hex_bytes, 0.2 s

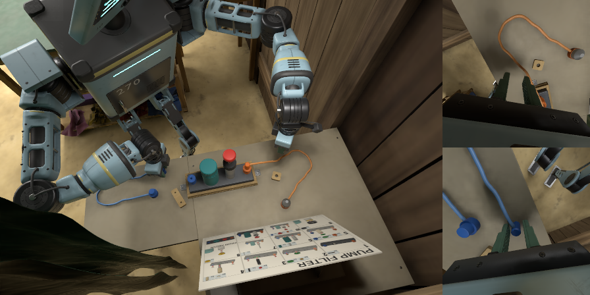R -273 871 385, 0 100 -1, 7 1 100, 28. L 173 775 425, 1 100 0, -38 1 -93, 28. Base. Camera 889, -5 87 48, 100 6 0

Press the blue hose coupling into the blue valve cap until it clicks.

800800800800800800EF4800800800800800800BEA800800800
